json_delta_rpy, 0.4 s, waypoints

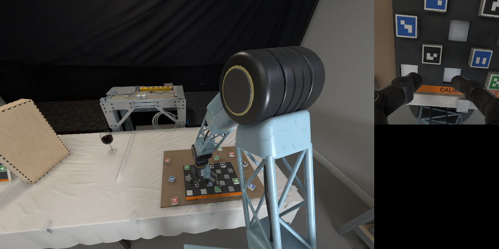R 483 177 829, 0 0 -100, 21 -98 0, 42, tips 0 -34 176, 30 116 165, 0 32 178, -30 119 161. Base. Head 5 35. Camera 28 210 1583, 81 6 -58, 8 -100 0

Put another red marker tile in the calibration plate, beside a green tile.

{"arm": {"position": {"x": -78.4, "y": 136.0, "z": -16.5}, "rotation": {"roll": 0.0, "pitch": 0.3, "yaw": 3.1}, "grip": 0.28, "thumb": {"thumb_x": 0.0, "thumb_y": 0.2, "thumb_z": 0.1}, "index": {"index_x": 0.0, "index_y": 9.8, "index_z": -8.3}, "middle": {"middle_x": 0.0, "middle_y": -0.6, "middle_z": -0.1}, "ring": {"ring_x": 0.0, "ring_y": 4.7, "ring_z": -3.9}}}
